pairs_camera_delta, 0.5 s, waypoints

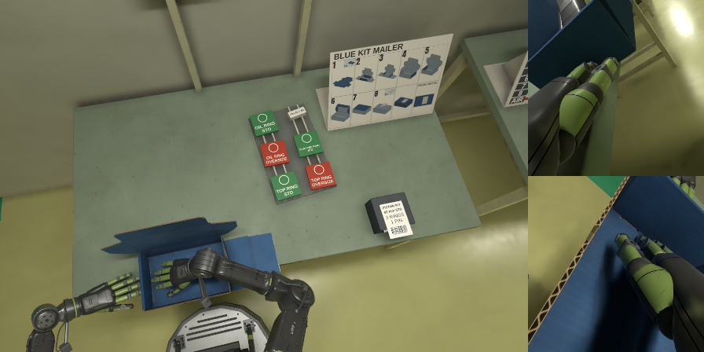R -247 340 1106, 8 32 94, -98 20 2, 35, tips 55 104 74, 28 147 93, 3 161 92, -17 149 93, -40 123 85. L -468 408 1108, 31 19 93, -87 46 20, 29, tips 56 -104 75, 27 -143 97, 3 -151 105, -18 -145 98, -40 -123 85. Base. Camera 1945, 0 -34 -94

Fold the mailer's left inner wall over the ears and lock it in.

R: position x=+4 y=+4 z=+7 rotation rx=+0.1 ry=+2.7 rz=-1.5 grip=-14 thumb thumb_x=+0 thumb_y=+0 thumb_z=+0 index index_x=-1 index_y=-6 index_z=+7 middle middle_x=+4 middle_y=-1 middle_z=+1 ring ring_x=-1 ring_y=-5 ring_z=+6 little little_x=+0 little_y=+0 little_z=+0 | L: position x=-16 y=-6 z=-18 rotation rx=+1.4 ry=+2.8 rz=-1.0 grip=+4 thumb thumb_x=+0 thumb_y=-1 thumb_z=-1 index index_x=+0 index_y=+0 index_z=+0 middle middle_x=+2 middle_y=-7 middle_z=-11 ring ring_x=+0 ring_y=+0 ring_z=+0 little little_x=+0 little_y=-1 little_z=-1 | base forward=+0 left=+0 turn_left=+0.0
